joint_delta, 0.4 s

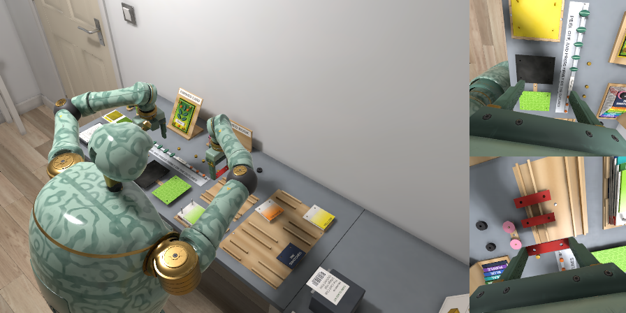R joints 108 -6 -97 56 -116 105 -61, 577 58 76, 0 -1 -100, -100 0 0, 80. L joints 108 64 -78 116 144 -129 0, 463 307 161, 1 0 -100, 99 -16 1, 88. Torso joints 210. Base. Camera -183 -674 1096, 56 49 -67, 66 -75 0

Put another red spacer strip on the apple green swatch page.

R510598525816479504716495 B500500500
